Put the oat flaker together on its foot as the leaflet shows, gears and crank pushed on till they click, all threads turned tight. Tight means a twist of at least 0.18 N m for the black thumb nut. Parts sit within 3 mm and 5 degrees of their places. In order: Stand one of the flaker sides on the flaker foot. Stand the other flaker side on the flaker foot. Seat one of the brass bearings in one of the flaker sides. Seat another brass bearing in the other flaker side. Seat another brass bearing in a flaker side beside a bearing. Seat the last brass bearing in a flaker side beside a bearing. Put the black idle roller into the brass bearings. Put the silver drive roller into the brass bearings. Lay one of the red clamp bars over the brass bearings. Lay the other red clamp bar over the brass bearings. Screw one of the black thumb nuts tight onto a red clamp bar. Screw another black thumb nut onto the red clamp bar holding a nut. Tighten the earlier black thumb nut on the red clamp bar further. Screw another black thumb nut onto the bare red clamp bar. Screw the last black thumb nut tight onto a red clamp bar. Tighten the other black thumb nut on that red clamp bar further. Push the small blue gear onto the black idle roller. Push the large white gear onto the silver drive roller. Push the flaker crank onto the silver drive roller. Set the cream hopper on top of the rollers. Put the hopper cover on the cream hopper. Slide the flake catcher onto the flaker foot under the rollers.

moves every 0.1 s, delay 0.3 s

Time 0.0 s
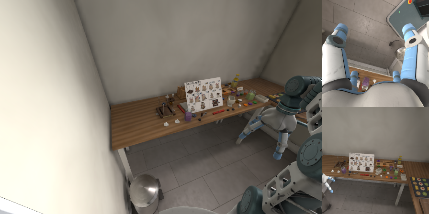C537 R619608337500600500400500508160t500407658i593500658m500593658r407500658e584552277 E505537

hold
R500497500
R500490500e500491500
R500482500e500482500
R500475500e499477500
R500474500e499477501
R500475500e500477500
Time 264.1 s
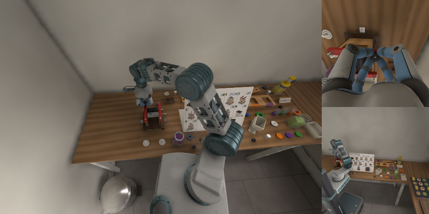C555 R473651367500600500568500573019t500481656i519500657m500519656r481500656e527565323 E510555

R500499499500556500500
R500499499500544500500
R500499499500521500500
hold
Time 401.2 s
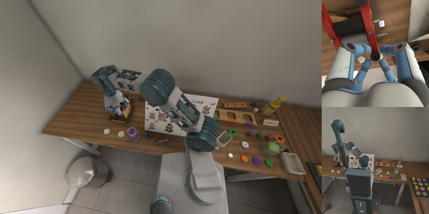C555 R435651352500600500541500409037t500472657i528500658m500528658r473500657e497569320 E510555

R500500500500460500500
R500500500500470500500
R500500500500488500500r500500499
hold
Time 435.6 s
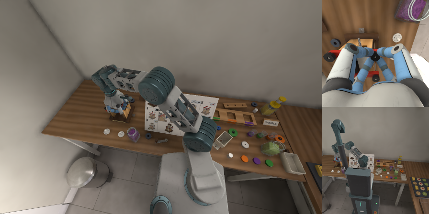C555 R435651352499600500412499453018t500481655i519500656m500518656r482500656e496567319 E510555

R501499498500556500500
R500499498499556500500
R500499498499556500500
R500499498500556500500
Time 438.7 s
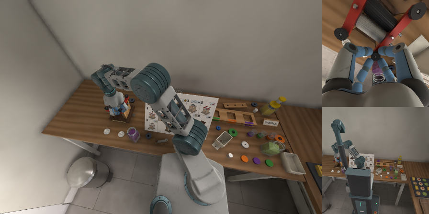C555 R435651352500600500596500471024t500478656i523500657m500522656r479500656e492561316 E510555

R501499500500455501500
R500500499500451501500
R500500500500451500500e504505503
R500500500500451500500t500498500i502500500m500503500r497500500
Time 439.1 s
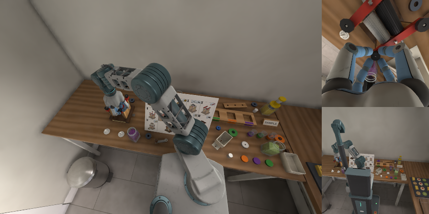C555 R435651352500600500600500504025t500478656i523500657m500522656r478500656e492561316 E510555

R500499500500451500500t500497501m500503501r496500501
R500499500500451500500m500503501
R500500499500451500500t500497501i502500501m500502501
R501500501500451500500m500502501r498500501
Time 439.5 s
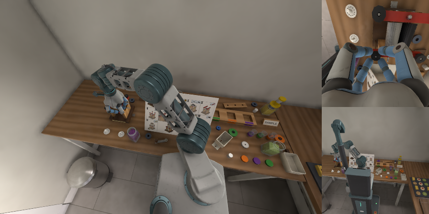C555 R435651352500600500572500569027t500478656i524500657m500523656r477500656e494563317 E510555

R500500500500451500500t500498501i502500501
R499500500500451500500
R500500500500451500500i501500500m500501500r499500500
R501500500500451500500
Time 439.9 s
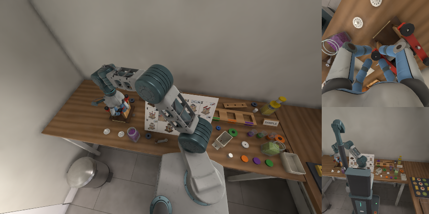C555 R435651352500600500508500600032t500474657i526500657m500526657r474500657e495564318 E510555

R501500500500462500500
R500500500500481500500
hold
hold
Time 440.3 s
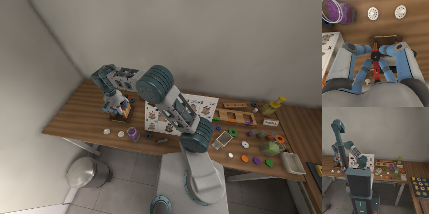C555 R435651352500600500441500581034t500473658i527500658m500527658r473500657e495565318 E510555

Rt500506500i494500500m500495500r506500500
R500500501t500510500i490500500r510500500
R500501501500503500500t500505500i495500500m500495500r505500500
R500501500500508500500t500503500i495500500m500495500r502500500
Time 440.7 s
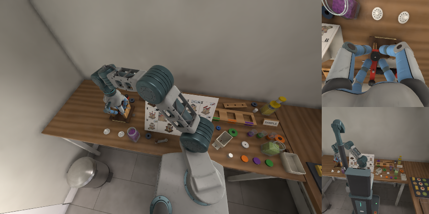C555 R435651352500600500434500575034t500473658i527500657m500527658r473500657e495565319 E510555

R500501500500520500500t500500499i500500499m500495500r500500499
R500501500500530500500t500507497i491500496m500492496r510500496
R500500500500523500500t500517491i476500486m500477487r525500486
R501500500t500525485i464500476m500465475r537500475
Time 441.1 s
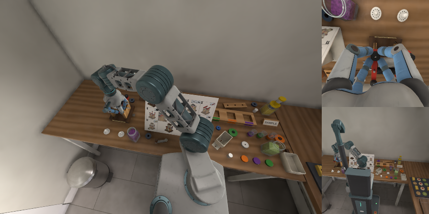C555 R435651352500600500441500581023t500479658i521500658m500522658r478500658e495565319 E510555

Rt500526484i465500475m500461471r541500471
Ri466500476
R502499501500505500500t500526484i465500475m500460470r543500469
R502499501500524500500i465500474r543500468e501502502
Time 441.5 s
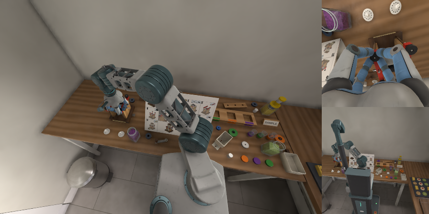C555 R434651352500600500462500593019t500482656i516500656m500520657r479500657e495564318 E510555

R502499501499541499500i466500475m499460470r542500469
R504499501499533499500i469500477m499460470
R507499501499516499500t500524485i474500481m499460470
R509499501t499522486i477500483m498464473
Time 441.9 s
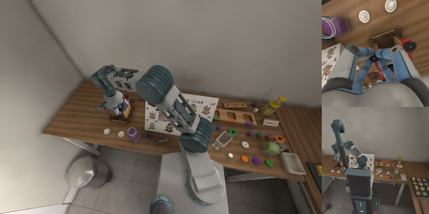C555 R434651352499600501482499598018t500483656i512500655m500520657r476500658e495565318 E510555

Rt500523485i472500477m500466474r547500468
R509499500t500518490i478500484m500473482r537500479
Rt500506497i492500495m500490495r514500495
Rt500499500i501500500m500501500r499500500
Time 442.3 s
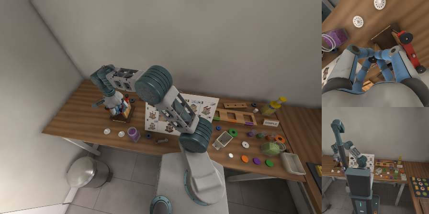C555 R433651352499600500502500600014t500484656i509500654m500517656r473500659e495565318 E510555

Rt500497500i503500500m500503500r497500500
R508500500t500496499i504500499m500504499r494500499
R505500501t500492500i511500500m500506499r495500499
Rt500491501i511500500m500507500r500500499
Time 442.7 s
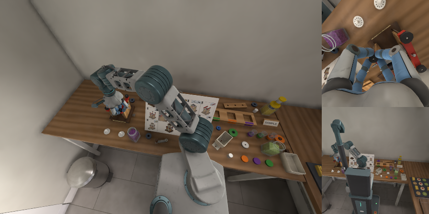C555 R434651352499600500503500600019t500482656i513500655m500520657r473500659e495565318 E510555

Rt500494501i512500501m500505501r503500499
R499499499500499500500t500498501i506500501
R499499499500497500500i501500502
R499499499500491500500i498500501
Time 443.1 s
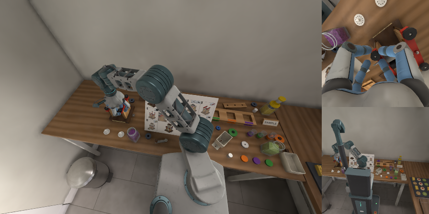C555 R435651352500600500504500600035t500473657i525500656m500527657r469500658e495564318 E510555

R500499500500473500500r501500500
R500499500500455500500i499500500
R501499500500446500500
R501500501500444500500
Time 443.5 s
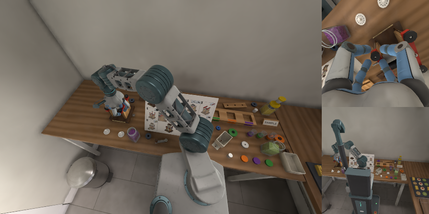C555 R434651352500600500492500600037t500472657i528500658m500528657r471500657e495565318 E510555

R501500501500444500500
R500500500500445500500
R500500499501445500500
R500500500501444500500
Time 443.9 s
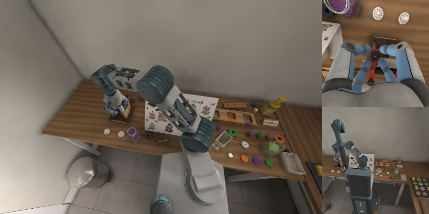C555 R435651352500600500424500565037t500472657i528500658m500528657r472500657e496565319 E510555

R500500500500444500500
R501500500500444500500
R500500500500444500500
R500498499500448500500
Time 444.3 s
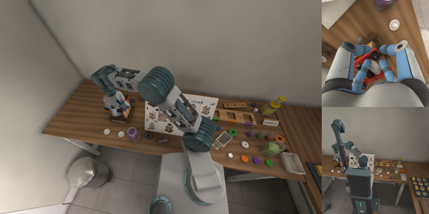C555 R435651352500600500401500489037t500472657i528500658m500528657r472500657e496566319 E510555

R500494500500464500500e503504501
R501489502500480500500
R502487509500486500500
R503488518501485500500
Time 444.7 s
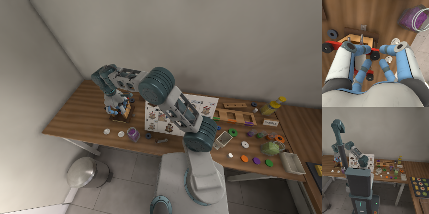C555 R435650352500600499436499423037t500472657i528500658m500528657r472500657e497567320 E510555

R505493527500483500500
R506498533500482500500
R506501535500482500500
R506500535500483500500
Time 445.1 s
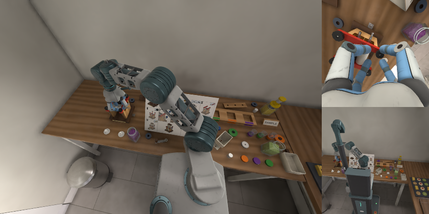C555 R436645357500600500457500410037t500472657i528500658m500528657r472500657e498568321 E510555

R506500535501483500500
R506502533501482500500
R504507525500482500500
R503511515500484500500
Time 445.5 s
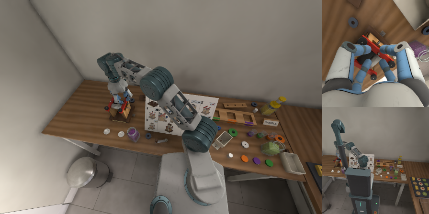C555 R438645372500600499481499402037t500472657i528500658m500528657r472500657e496573328 E510555

R501512506501487500500
R500510501501490500500
R500506500
hold
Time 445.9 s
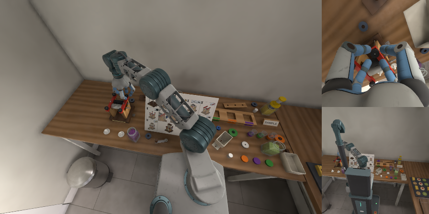C555 R440648381500600499506499400037t500472657i528500658m500528657r472500657e494579334 E510555

R501500500500500501500
hold
R500500500500500500500
hold
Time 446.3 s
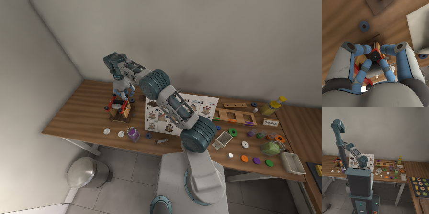C555 R440651382500600500513500401037t500472657i528500658m500528657r472500657e494580334 E510555

hold
Rt500506500i494500500m500495500r506500500
R500500499t500505500i496500500m500496500r504500500
R499501499500503500500t500508497i487500495m500488495r512500495
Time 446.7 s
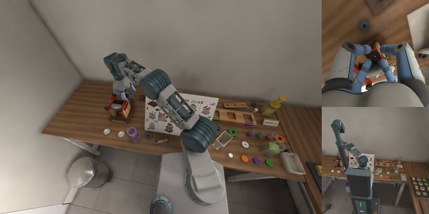C555 R440651381500600500513500401037t500472657i528500658m500528657r472500657e494580334 E510555

R500501500500509500500t500504500i495500500m500496500r504500500
R500500500500527500500t500499501i496500501m500497501r503500501
R500500500500545500500t500502499i496500498m500498499r503500499
R500500499500554500500t500513493i480500488m500481490r520500489
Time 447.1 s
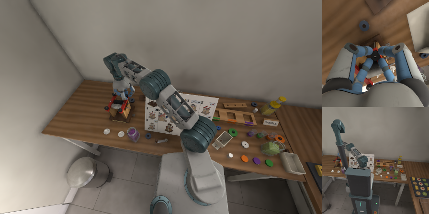C555 R440651381500600500510500400024t500478656i521500656m500521655r479500656e494580334 E510555

R500500499500556500500t500523486i466500476m500468478r533500477
R500499500500556500500t500524485i463500473m500465475r536500473
R500499500500556500500
R500498499500557500500e499498499
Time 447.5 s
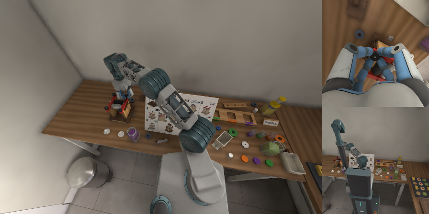C555 R440651381500600500448500415019t500480656i519500656m500518655r481500656e493578334 E510555

R500498499500557500500m500467475
R500498499500556500500i465500474
R500498499500556500500
R500498499500556500500
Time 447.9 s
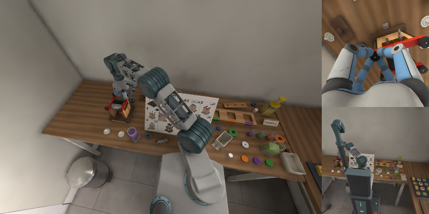C555 R440651381500600500402500482017t500481655i518500656m500518655r482500655e493577333 E510555

R500498499500556500500
R500498499500556500500
R500498499500556500500
R500498498500556500500
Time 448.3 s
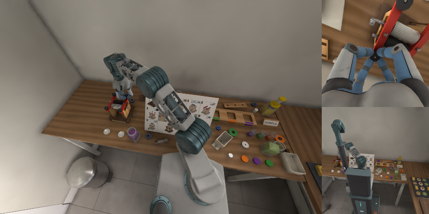C555 R440652381500600500420500560017t500481655i518500655m500518655r482500655e492575332 E510555

R500498498500556500500
R500498498500556500500
R500498498500553500500
R500498498500533501500
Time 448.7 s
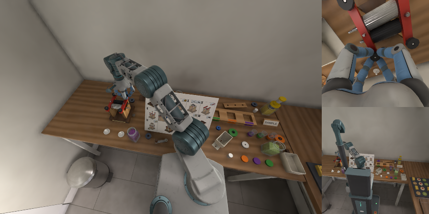C555 R440652381500600500490500599017t500481655i518500655m500518655r482500655e490574331 E510555

R499498498500512501500
R499498498500502500500
hold
hold
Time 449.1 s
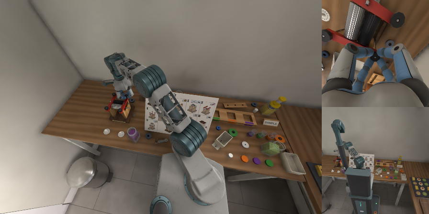C555 R440652381500600500548500588017t500481655i518500656m500518655r482500655e489572331 E510555

R499498498500522500500
R499498498500545500500
R499498498500555500500
R499498499500552500500
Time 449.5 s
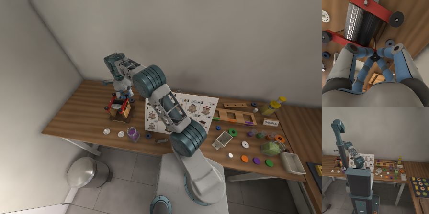C555 R440652381500600500552500585017t500481655i518500655m500518655r482500655e489572330 E510555

R499498499500534500500
R501498499500514500500t500520488m500462472
Rt500518490i463501473m500461471r535501474
hold
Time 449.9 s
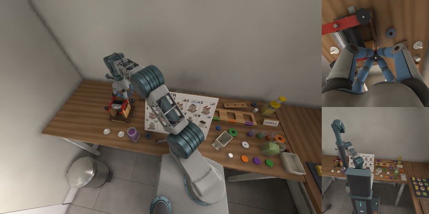C555 R439652381500600500595500530018t500484654i519500656m500521656r482500655e488572330 E510555

R501498499500503500500
R501498499500515500500t500518489i463501473r535501474
R501498499500526500500i463502473r535502474
R501498499500521501500i463502473m500463472r534502474
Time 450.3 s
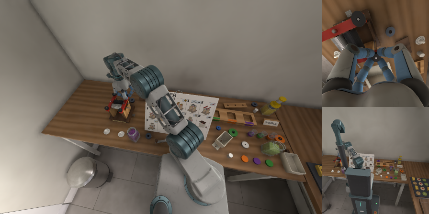C555 R439651381500600500597500525018t500484654i519500656m500521656r482500655e487572329 E510555

Ri464502473r534502475
Ri463502473m500463473r534502475
Ri463502473r534502475
Rt500515492i471502481m500471481r527502482
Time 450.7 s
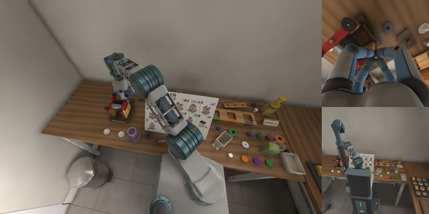C555 R440651381500600500600500500017t500483654i519500656m500519655r482500655e487571329 E510555

Rt500505498i489501495m500489495r510501495
Rt500499500i501500500m500501500r499500500
Rt500497500i503500500m500503500r497500500
Rt500497500i503500500m500503500r497500500
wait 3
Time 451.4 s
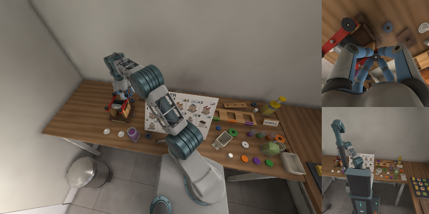C555 R439651381500600500600500499022t500480655i522500657m500522656r480500655e487571329 E510555

Rm500499500
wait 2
R500495500t500495501i504500500m500504501r495500501
R501489500t500494501i506500500m500506501r493500501
R503481498500501500500t500494502i505500501r493500502
R507475494500502500500t500496501i504500501m500504501
